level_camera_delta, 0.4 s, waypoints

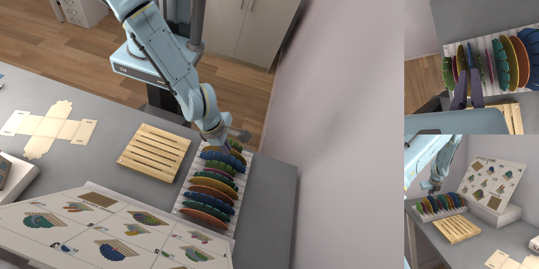R 132 533 310, 53 83 -18, -34 0 -94, 7. Camera 1447, 9 82 56, 99 -11 0

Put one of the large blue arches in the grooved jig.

R502527506500500500501
